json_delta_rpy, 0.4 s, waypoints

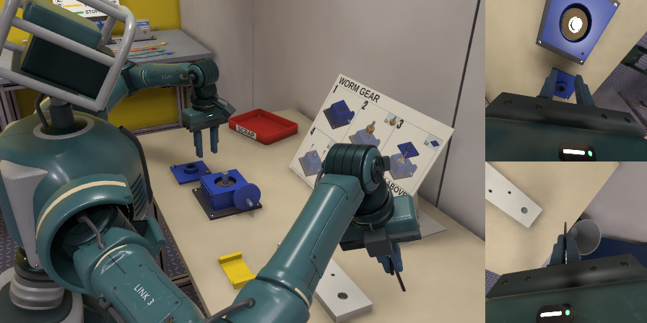R 453 -388 185, 44 0 -90, 74 -57 36, 4. L 364 242 111, -1 1 -100, -98 -21 0, 34. Base. Camera 29 -831 666, 33 82 -47, 92 -38 -2

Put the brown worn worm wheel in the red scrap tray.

{"right": {"position": {"x": -0.3, "y": 0.2, "z": -0.9}, "grip": 0.00}, "left": {"position": {"x": 19.3, "y": -74.5, "z": -9.3}, "rotation": {"roll": -0.2, "pitch": -0.1, "yaw": 0.1}}, "base": {"forward": -0.1, "left": 0.2, "turn_left": 0.0}}
